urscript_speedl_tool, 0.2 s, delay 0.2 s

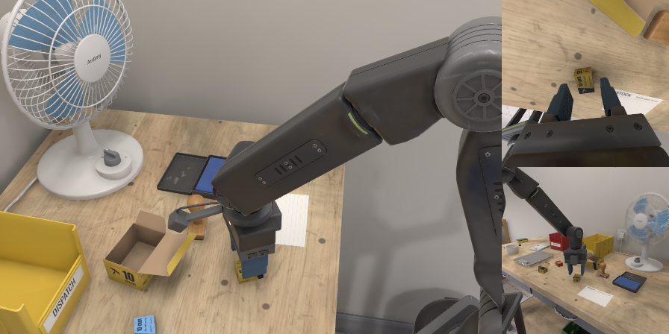R -10 615 496, 0 100 0, -31 0 95, 47. Camera 664, -1 66 75, 100 1 0

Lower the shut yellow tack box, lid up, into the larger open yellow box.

speedl(in_tool([0.000, 0.000, 0.025, 0.00, 0.00, -0.04]), a=5)
rq_move(144)
